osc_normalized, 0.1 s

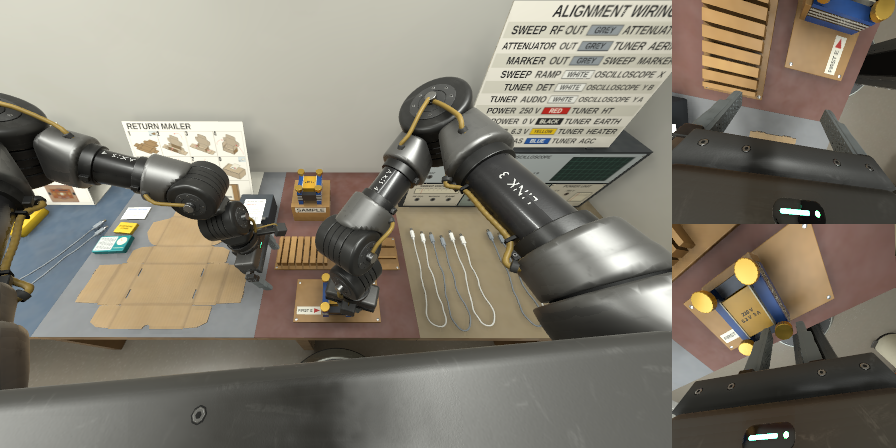R 289 -54 97, 0 0 -100, -35 -94 0, 34. L 404 151 123, -2 -21 -98, -100 8 0, 110. Base. Head -4 54. Camera 123 -6 686, 58 -5 -81, -8 -100 0

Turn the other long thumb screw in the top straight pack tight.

[-0.001, -0.001, -0.010, 0.002, 0.001, 0.324, 0.39, 0.000, 0.000, 0.000, 0.000, 0.000, 0.000, -1.00, 0.000, 0.000, 0.000, 0.000, 0.000]
